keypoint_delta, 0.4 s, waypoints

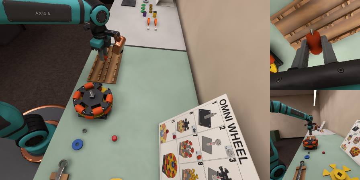R -142 478 578, 0 100 1, 35 -1 94, 25. Camera 581, 4 80 60, 100 -5 0

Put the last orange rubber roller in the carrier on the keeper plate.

R521479341506499524496500472
